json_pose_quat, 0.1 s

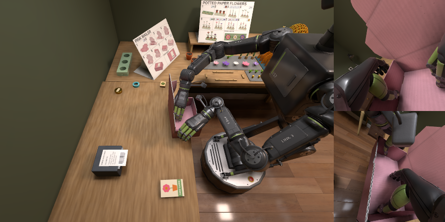R 510 -50 796, 1 1 -100, 31 95 1, 96, tips 18 -5 124, 21 106 124, 4 106 125, -12 107 122, -28 103 103. L 508 124 828, 37 27 -89, -73 -51 -46, 63, tips 17 -6 124, 21 -84 125, 4 -84 126, -13 -84 122, -27 -86 110. Base. Camera 619 548 1533, -2 -63 -77, -100 0 2
{"right": {"position": [0.510, -0.050, 0.796], "rotation": [0.005, 0.156, 0.988, 0.005], "gripper": 0.096, "thumb": [0.018, -0.005, 0.124], "index": [0.021, 0.106, 0.124], "middle": [0.004, 0.106, 0.125], "ring": [-0.012, 0.107, 0.122], "little": [-0.028, 0.103, 0.103]}, "left": {"position": [0.508, 0.124, 0.828], "rotation": [0.211, -0.862, 0.448, -0.106], "gripper": 0.063, "thumb": [0.017, -0.006, 0.124], "index": [0.021, -0.084, 0.125], "middle": [0.004, -0.084, 0.126], "ring": [-0.013, -0.084, 0.122], "little": [-0.027, -0.086, 0.110]}, "base": [0.000, 0.000, 0.000]}

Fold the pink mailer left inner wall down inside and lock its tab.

{"right": {"position": [0.507, -0.059, 0.778], "rotation": [0.001, 0.154, 0.988, -0.004], "gripper": 0.094, "thumb": [0.009, -0.007, 0.122], "middle": [0.003, 0.099, 0.127], "little": [-0.028, 0.105, 0.102]}, "left": {"position": [0.509, 0.131, 0.830], "rotation": [0.215, -0.861, 0.450, -0.103], "gripper": 0.046, "thumb": [-0.003, -0.031, 0.119], "index": [0.021, -0.083, 0.126], "middle": [0.004, -0.083, 0.126], "ring": [-0.012, -0.083, 0.122]}}
